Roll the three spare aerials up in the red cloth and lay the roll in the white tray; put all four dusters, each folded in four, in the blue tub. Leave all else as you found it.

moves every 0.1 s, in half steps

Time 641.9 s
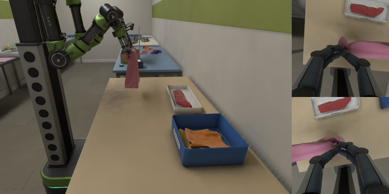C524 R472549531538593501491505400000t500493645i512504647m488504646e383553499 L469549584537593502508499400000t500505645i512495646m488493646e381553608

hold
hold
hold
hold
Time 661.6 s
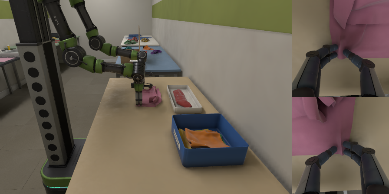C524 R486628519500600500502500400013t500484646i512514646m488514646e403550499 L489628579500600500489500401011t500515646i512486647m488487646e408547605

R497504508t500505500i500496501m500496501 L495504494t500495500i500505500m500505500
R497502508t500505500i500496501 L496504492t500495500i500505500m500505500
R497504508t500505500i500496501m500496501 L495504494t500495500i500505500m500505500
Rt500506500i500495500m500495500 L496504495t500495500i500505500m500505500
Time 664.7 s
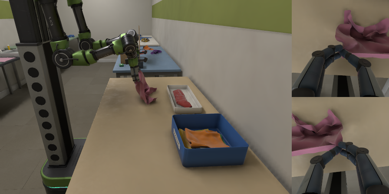C524 R482589521515599500497500400000t500494645i512503646m488505646e389552499 L482589579515599501505500400000t500506645i512497645m488496646e389552607

R476414505501504488500 L470414503500490487500
R476414505500502487500 L469416504501492488500
R475416504500504487500 L470418503501492488500
R475420504500504487500 L469420502500492487500
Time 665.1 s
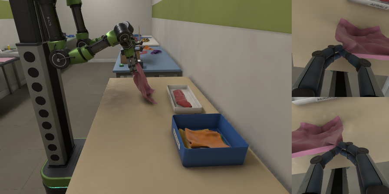C524 R479575522522597500495501400000t500494645i512503646m488505646e385553499 L478575580522598502510500400000t500506645i512497645m488496646e384552607

R473422502500504487500 L469422502500492487500
R473426502501504488500 L467426500500492487500
R472430501500504490500 L467430500501494488500
R474434501500504490500 L470434500501494488500
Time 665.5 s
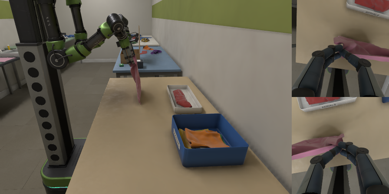C524 R475562523529596499493501400000t500494645i512503646m488505646e383553498 L473562580529596503514499401000t500506645i512497645m488496646e381553608

R474438501500504490500 L472438501500494490500
R476444499500502490500 L473444500500494490500
R477450500500502490500 L474450501499496492500
R484466501 L480466500
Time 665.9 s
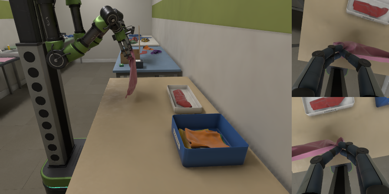C524 R471553522535594499491502400000t500494645i512503646m488505646e382553498 L469553580534594504517498402000t500506645i512497645m488496646e379553608

R490482500
L496492499501498498500
hold
L500498500
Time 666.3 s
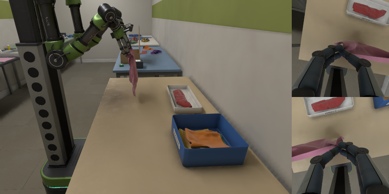C524 R470551523536593498491502400000t500494645i512503646m488505646e382553498 L468550580536593505518498402000t500506645i512497645m488496646e379553608

hold
R497498500
hold
hold
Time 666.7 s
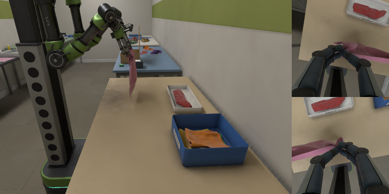C524 R470551523536593498491502400000t500494645i512503646m488505646e382553498 L468550580536593505518498402000t500506645i512497645m488496646e379553608

hold
hold
hold
hold
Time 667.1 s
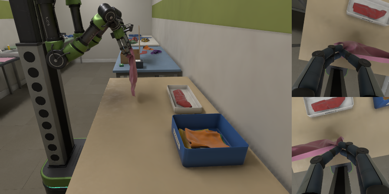C524 R470551523536593498491502400000t500494645i512503646m488505646e382553498 L468551580536593505518498402000t500506645i512497645m488496646e379553608

hold
hold
hold
hold
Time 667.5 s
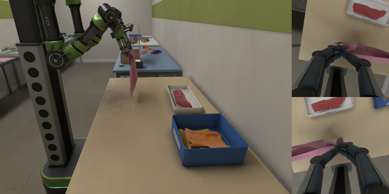C524 R470551523536593498491502400000t500494645i512503646m488505646e382553498 L468551580536593505518498402000t500506645i512497645m488496646e379553608

hold
hold
hold
hold
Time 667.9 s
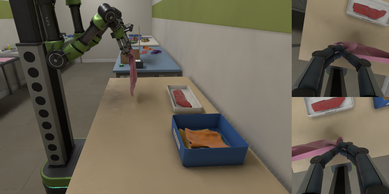C524 R470551523536593498491502400000t500494645i512503646m488505646e382553498 L468551580536593505518498402000t500506645i512497645m488496646e379553608

hold
hold
hold
hold
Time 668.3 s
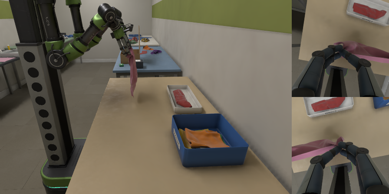C524 R470551523536593498491502400000t500494645i512503646m488505646e382553498 L468551580536593505518498402000t500506645i512497645m488496646e379553608

hold
hold
hold
hold
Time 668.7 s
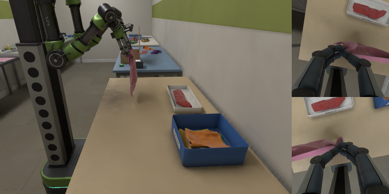C524 R470551523536593498491502400000t500494645i512503646m488505646e382553498 L468551580536593505518498402000t500506645i512497645m488496646e379553608

hold
hold
hold
hold
R500516500502500501500 L498516499499500502500
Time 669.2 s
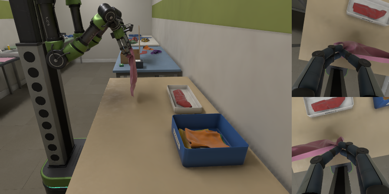C524 R470551523536593498491502400000t500494645i512503646m488505646e382553498 L468551580536593505518498402000t500506645i512497645m488496646e379553608

R503532500503500502500 L500532500498502503500
R506546499504500505500 L504546501496502505500
R507550500504500505500 L509550502495500504500
R512550501504500505500 L513550502496500505500
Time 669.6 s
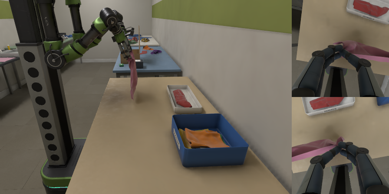C524 R471557523534594500491503400000t500494645i512503646m488505646e379553498 L469557580534594503518497402000t500506645i512497645m488496646e376553608

R519548502504498505500 L518548503496502505500
R530544503501498506500 L529544504498502506500
R544540505500498507500 L542540507500502507500
R557538508498498509500 L556538509500502510500
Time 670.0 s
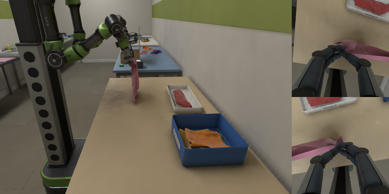C524 R476565523530595501492504400000t500494645i512503646m488505646e382553498 L473565580530595501517496402000t500506644i512497645m488496646e378553608

R566536509498496509500 L567536511500504510500
R572536511498496509500 L572536511500504510500
R573536513498496509500 L574536511501504508500
R570540510498496509500 L571540509501504508500
